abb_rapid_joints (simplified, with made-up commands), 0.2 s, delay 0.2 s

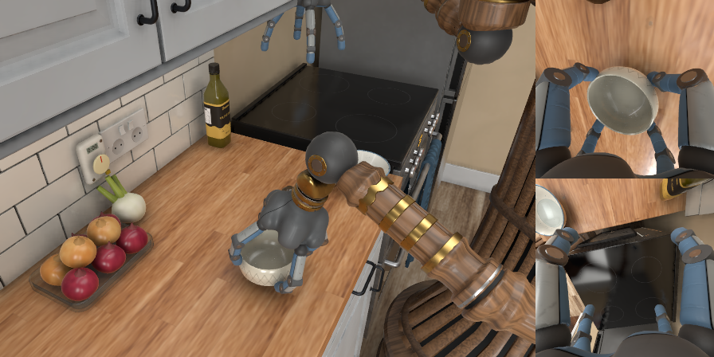R joints 92 106 -68 118 115 -99 133, 477 -490 1193, 3 2 -100, -20 -98 -3, 195, tips 0 -110 179, 109 0 179, 0 109 179, -109 0 179. L joints 36 69 -74 104 -113 89 -120, 744 58 961, 26 -26 -93, -97 -4 -26, 114, tips 0 63 179, 72 1 179, -1 -70 179, -62 1 179. Torso joints 269. Camera 940 661 1588, -24 -79 -57, -95 30 0
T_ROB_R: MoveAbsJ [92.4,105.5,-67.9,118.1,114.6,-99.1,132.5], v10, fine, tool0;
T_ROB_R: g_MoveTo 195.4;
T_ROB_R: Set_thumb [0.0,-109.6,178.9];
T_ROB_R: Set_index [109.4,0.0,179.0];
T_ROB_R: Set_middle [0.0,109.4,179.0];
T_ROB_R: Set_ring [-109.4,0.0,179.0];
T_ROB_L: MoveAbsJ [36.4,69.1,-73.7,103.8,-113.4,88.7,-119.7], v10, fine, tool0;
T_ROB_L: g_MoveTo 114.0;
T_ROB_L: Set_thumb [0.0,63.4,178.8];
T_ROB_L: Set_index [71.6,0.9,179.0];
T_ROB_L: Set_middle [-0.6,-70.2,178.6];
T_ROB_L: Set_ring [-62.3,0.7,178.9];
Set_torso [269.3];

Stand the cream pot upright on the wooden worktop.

T_ROB_L: MoveAbsJ [36.8,68.2,-74.9,103.9,-114.5,87.6,-119.8], v30, fine, tool0;
T_ROB_L: g_MoveTo 99.2;
T_ROB_L: Set_thumb [-1.0,54.6,177.5];
T_ROB_L: Set_index [47.5,-4.4,175.0];
T_ROB_L: Set_middle [3.3,-46.5,174.7];
T_ROB_L: Set_ring [-39.5,-2.5,173.9];
